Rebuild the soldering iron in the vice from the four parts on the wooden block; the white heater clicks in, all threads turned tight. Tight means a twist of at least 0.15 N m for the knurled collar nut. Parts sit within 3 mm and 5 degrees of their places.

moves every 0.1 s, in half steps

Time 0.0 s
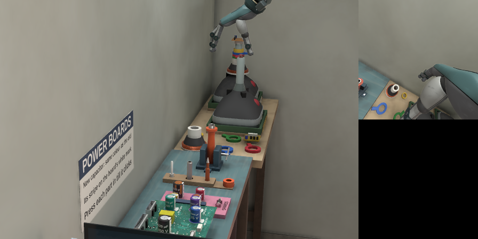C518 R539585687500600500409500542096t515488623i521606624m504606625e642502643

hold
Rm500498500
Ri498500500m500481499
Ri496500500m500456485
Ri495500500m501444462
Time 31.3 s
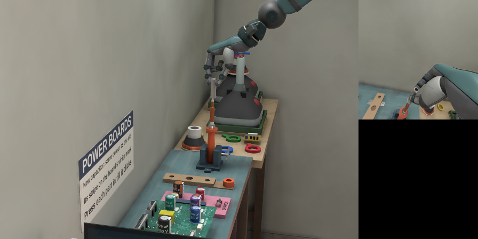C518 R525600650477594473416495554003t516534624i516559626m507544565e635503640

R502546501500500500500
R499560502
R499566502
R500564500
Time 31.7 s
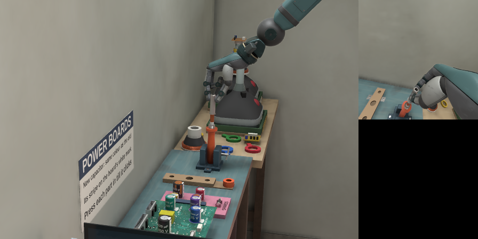C518 R525611650477594473416495554003t516534624i516559626m507544565e628506641

R500548500
R500532500
R502518501
R502510501
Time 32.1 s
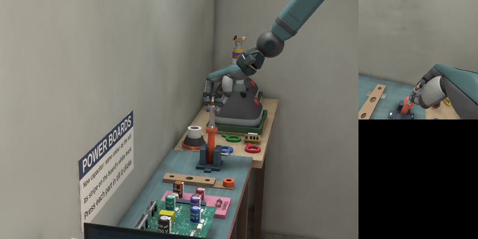C518 R525619650477594473416495554003t516534624i516559626m507544565e622508642

hold
R500502500
hold
hold
Rt500503499i500495498
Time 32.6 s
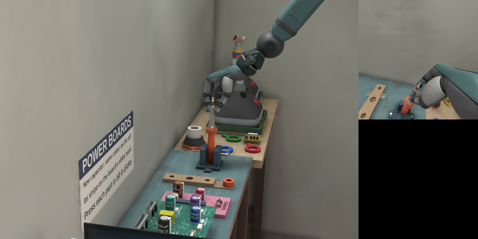C518 R525619650477594473416495554003t516534624i516559626m507544565e622508642

R500498500t500501500i500498500
R500488500t500499500i500501500
R500476500t500497500i500503500
R500456500t500495500i500505500
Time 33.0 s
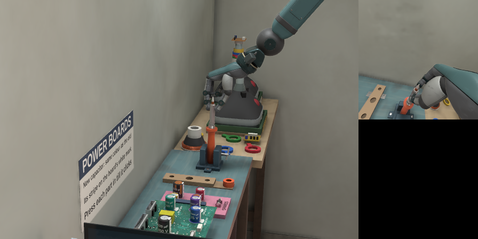C518 R525617650477594473416495554005t516532624i516560626m507544565e624507642

R501442498t500486500i500515499m500499504
R502442494t499489501i499513500m500499505
R505454485500498500500m500500504
R510478467500494500500m499500506
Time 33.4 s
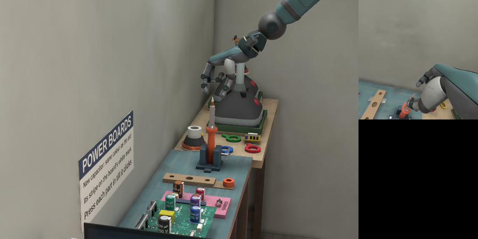C518 R525605649477593473416495554024t515520625i515574625m507543569e632504640

R515500450500490500500
R517526438498488501500
R519550431498488501500i500499500
R520568427498486501500i500499500
